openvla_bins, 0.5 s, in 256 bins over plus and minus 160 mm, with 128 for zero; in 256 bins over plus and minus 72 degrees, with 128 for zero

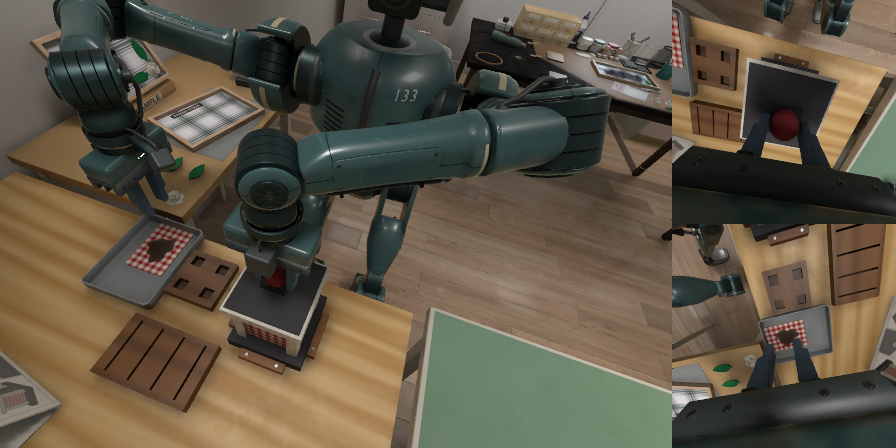R -311 -39 517, -12 62 78, -31 72 -62, 26. L -89 77 455, -12 62 78, 94 32 -11, 39. Base. Camera 610, 11 -62 -78

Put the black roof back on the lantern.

128 128 128 128 128 128 60 128 128 128 128 128 128 163 128 128 128
